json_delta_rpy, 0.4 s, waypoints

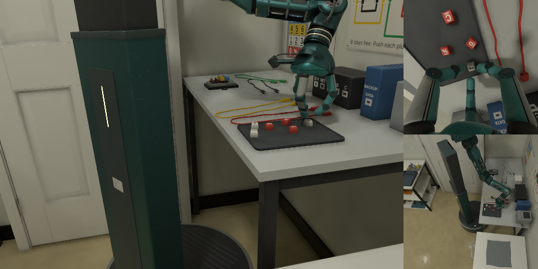R 188 -343 45, 0 0 -100, 100 1 0, 27, tips 0 -22 153, 19 11 152, -18 11 152. Base. Camera -521 -652 269, 67 65 -36, 68 -73 -4

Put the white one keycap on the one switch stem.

{"arm": {"position": {"x": 0.0, "y": 0.0, "z": -22.0}, "grip": 0.12, "thumb": {"thumb_x": 0.0, "thumb_y": 5.0, "thumb_z": 0.0}, "index": {"index_x": -4.0, "index_y": -2.0, "index_z": 0.0}, "middle": {"middle_x": 4.0, "middle_y": -2.0, "middle_z": 0.0}}}
